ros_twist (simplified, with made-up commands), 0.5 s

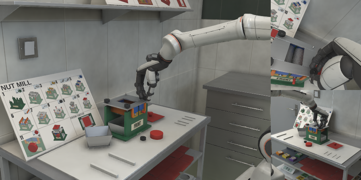R 630 47 170, 5 0 -100, 99 -14 5, 13, tips 19 49 176, 34 82 177, 9 85 178, -15 61 79, -31 60 73. Base. Camera -190 907 530, 69 -67 -27, -69 -72 2

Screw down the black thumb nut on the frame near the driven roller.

twist: {linear: {x: 0.001, y: 0.001, z: 0.000}, angular: {x: -0.01, y: 0.00, z: -0.55}}
gripper: {position: 0.000}
thumb: {thumb_x: 0.003, thumb_y: 0.000, thumb_z: 0.000}
index: {index_x: 0.000, index_y: 0.000, index_z: 0.000}
middle: {middle_x: -0.001, middle_y: -0.001, middle_z: -0.002}
ring: {ring_x: 0.000, ring_y: 0.000, ring_z: 0.000}
little: {little_x: 0.000, little_y: 0.000, little_z: 0.000}
cmd_vel: {linear: {x: 0.000, y: 0.000}, angular: {z: 0.000}}
